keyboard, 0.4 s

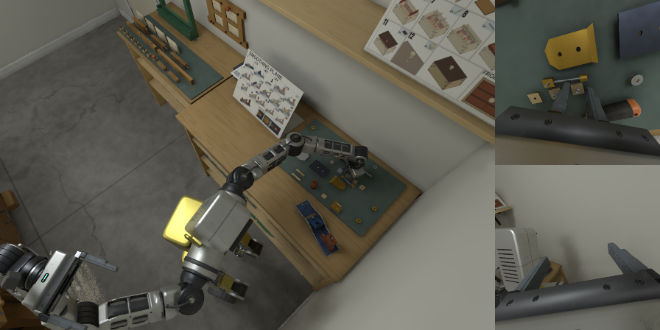R -367 638 31, 92 24 -31, -30 -7 -95, 110. L 408 1291 603, 0 100 0, -27 0 96, 30. Base. Camera 1321, -6 88 46, 100 7 0

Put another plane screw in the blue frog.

L> x30
